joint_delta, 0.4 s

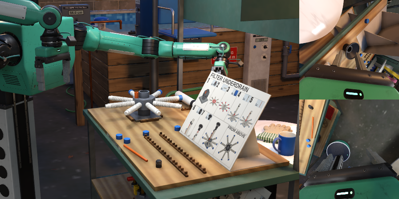R joints -17 128 25 119 -57 76 -142, 459 -349 355, 0 0 -100, 0 -100 0, 110. L joints 67 53 -55 42 -72 92 -7, 696 543 154, 14 -62 -77, 6 -78 63, 40. Torso joints 696. Base. Camera 1386 -1408 698, -46 84 -28, 88 48 -1

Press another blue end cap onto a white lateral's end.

R501499500501500500500500 L523396493456427371225500 B500500500
